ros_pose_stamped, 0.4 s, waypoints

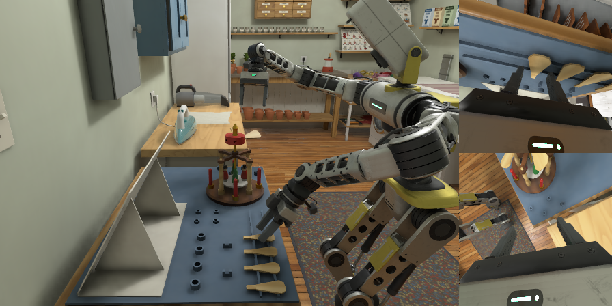R 492 -274 298, 9 33 -94, 97 -26 0, 83. L 501 245 35, 57 0 -82, 0 100 0, 47. Base. Camera 601 1005 562, -1 -94 -35, -100 1 0
right_pose: {position: {x: 0.4918, y: -0.2738, z: 0.2976}, orientation: {x: -0.781, y: -0.600, z: -0.137, w: 0.106}}
right_gripper: {position: 0.0830}
left_pose: {position: {x: 0.5013, y: 0.2452, z: 0.0352}, orientation: {x: 0.000, y: 0.954, z: 0.000, w: 0.301}}
left_gripper: {position: 0.0473}
base: {forward: 0.0000, left: 0.0000, turn_left: 0.000}

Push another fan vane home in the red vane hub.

right_pose: {position: {x: 0.4914, y: -0.2737, z: 0.2977}, orientation: {x: -0.781, y: -0.600, z: -0.137, w: 0.106}}
left_pose: {position: {x: 0.5012, y: 0.2455, z: 0.0223}, orientation: {x: 0.000, y: 0.953, z: -0.001, w: 0.302}}
base: {forward: 0.0002, left: 0.0000, turn_left: 0.000}
